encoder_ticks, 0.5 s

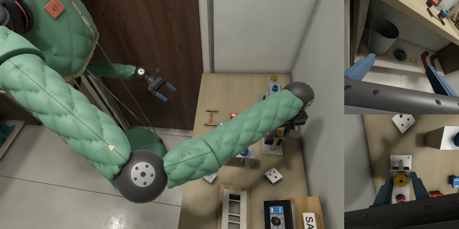R joints 59 35 -72 76 65 -83 121, 885 -250 947, -1 -1 -100, -99 -12 1, 38. L joints -39 -4 1 113 63 -30 123, 397 129 756, 79 -43 -44, -31 -89 33, 110. Torso joints 919. Base. Camera 640 -684 1693, -19 57 -80, 98 8 -17
2716,2447,1228,2909,2792,1101,3428,38,1606,2002,2055,3329,2770,1703,3452,110,919,0,0,2048

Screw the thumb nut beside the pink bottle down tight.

2757,2456,1157,2910,2834,1136,2755,38,1606,2002,2055,3329,2770,1702,3453,110,919,0,0,2048
